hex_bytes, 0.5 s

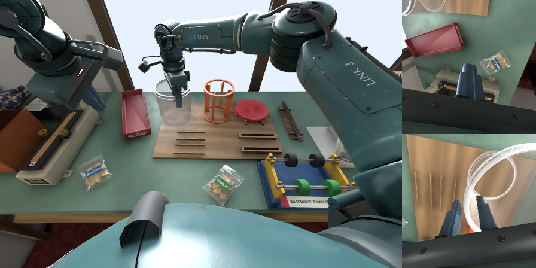R -83 345 466, -1 100 -1, -37 0 93, 26. L -231 224 289, -9 94 33, -20 30 -93, 0. Base. Head -15 48. Camera 479, 0 74 67, 100 0 0

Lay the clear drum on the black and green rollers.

7F57FD822800800800FFE800800800800800800FFF800800800800800
